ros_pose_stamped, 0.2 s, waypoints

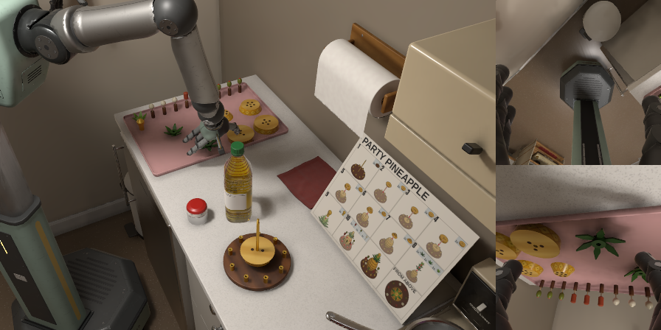R 308 -551 102, 50 16 -85, -58 79 -20, 115, tips 0 -67 145, 23 102 130, 0 65 147, -23 102 130. L 570 124 308, 0 0 -100, 0 -100 0, 126, tips 0 76 145, 23 -74 147, 0 -74 147, -23 -74 147. Base. Camera -814 -1051 1113, 69 24 -68, 33 -94 0
right_pose: {position: {x: 0.3080, y: -0.5511, z: 0.1022}, orientation: {x: -0.322, y: 0.906, z: -0.011, w: 0.274}}
right_gripper: {position: 0.1147}
right_thumb: {thumb_x: 0.0000, thumb_y: -0.0674, thumb_z: 0.1452}
right_index: {index_x: 0.0230, index_y: 0.1022, index_z: 0.1296}
right_middle: {middle_x: 0.0000, middle_y: 0.0650, middle_z: 0.1469}
right_ring: {ring_x: -0.0230, ring_y: 0.1018, ring_z: 0.1299}
left_pose: {position: {x: 0.5699, y: 0.1245, z: 0.3083}, orientation: {x: -1.000, y: 0.000, z: 0.001, w: 0.001}}
left_gripper: {position: 0.1261}
left_thumb: {thumb_x: 0.0000, thumb_y: 0.0758, thumb_z: 0.1449}
left_index: {index_x: 0.0230, index_y: -0.0741, index_z: 0.1465}
left_middle: {middle_x: 0.0000, middle_y: -0.0741, middle_z: 0.1465}
left_ring: {ring_x: -0.0230, ring_y: -0.0741, ring_z: 0.1465}
base: {forward: 0.0000, left: 0.0000, turn_left: 0.000}

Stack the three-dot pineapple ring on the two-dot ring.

right_pose: {position: {x: 0.3507, y: -0.5603, z: 0.1017}, orientation: {x: -0.439, y: 0.862, z: 0.044, w: 0.248}}
right_gripper: {position: 0.1155}
right_index: {index_x: 0.0230, index_y: 0.1024, index_z: 0.1294}
right_middle: {middle_x: 0.0000, middle_y: 0.0652, middle_z: 0.1469}
right_ring: {ring_x: -0.0230, ring_y: 0.1023, ring_z: 0.1300}
left_pose: {position: {x: 0.5699, y: 0.1246, z: 0.3083}, orientation: {x: -1.000, y: 0.000, z: 0.000, w: 0.000}}
base: {forward: 0.0000, left: 0.0001, turn_left: 0.000}
